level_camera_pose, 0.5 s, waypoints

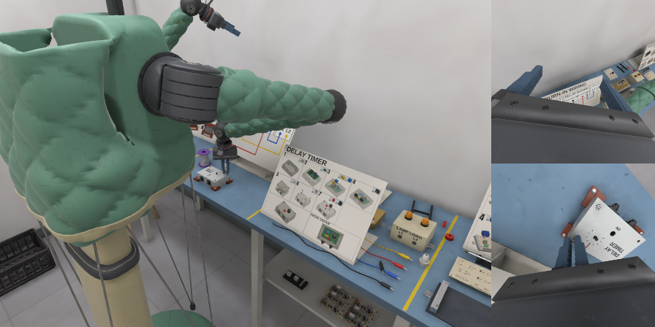R -101 776 1316, 1 100 0, -100 1 -8, 8. L -52 184 1528, 83 51 25, 23 9 -97, 110. Base. Camera 840, 0 49 87, 100 1 0
R475694579501600500400501492008 L487546632583551525523509403110 B500500500

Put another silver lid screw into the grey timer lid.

R475696579501600500400501492000
